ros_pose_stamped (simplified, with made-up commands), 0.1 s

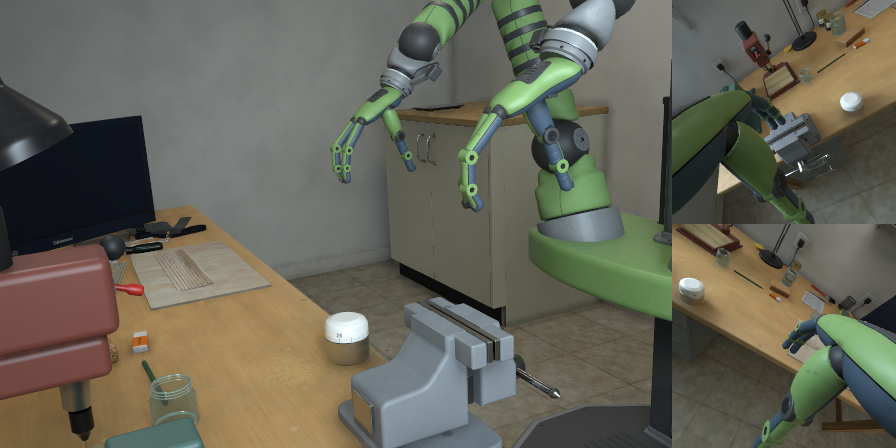R 532 -190 209, 0 0 -100, 100 0 0, 118, tips 15 -28 141, 23 110 144, 6 110 144. L 579 280 248, 0 0 -100, -100 0 0, 118, tips 15 28 141, 23 -110 144, 6 -110 144. Camera 1087 916 413, -37 -90 -24, -91 40 -7
right_pose: {position: {x: 0.5316, y: -0.1904, z: 0.2087}, orientation: {x: -0.707, y: -0.707, z: 0.000, w: 0.001}}
right_gripper: {position: 0.1181}
right_thumb: {thumb_x: 0.0151, thumb_y: -0.0277, thumb_z: 0.1408}
right_index: {index_x: 0.0232, index_y: 0.1101, index_z: 0.1438}
right_middle: {middle_x: 0.0062, middle_y: 0.1104, middle_z: 0.1438}
left_pose: {position: {x: 0.5791, y: 0.2798, z: 0.2477}, orientation: {x: 0.707, y: -0.707, z: 0.000, w: 0.000}}
left_gripper: {position: 0.1181}
left_thumb: {thumb_x: 0.0151, thumb_y: 0.0275, thumb_z: 0.1409}
left_index: {index_x: 0.0232, index_y: -0.1102, index_z: 0.1438}
left_middle: {middle_x: 0.0061, middle_y: -0.1102, middle_z: 0.1437}

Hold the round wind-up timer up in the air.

right_pose: {position: {x: 0.5316, y: -0.1902, z: 0.2090}, orientation: {x: -0.707, y: -0.707, z: 0.000, w: 0.000}}
left_pose: {position: {x: 0.5959, y: 0.2610, z: 0.2477}, orientation: {x: 0.731, y: -0.682, z: -0.001, w: 0.001}}
left_gripper: {position: 0.1039}
left_thumb: {thumb_x: 0.0151, thumb_y: 0.0165, thumb_z: 0.1429}
left_index: {index_x: 0.0232, index_y: -0.0982, index_z: 0.1438}
left_middle: {middle_x: 0.0061, middle_y: -0.0982, middle_z: 0.1437}
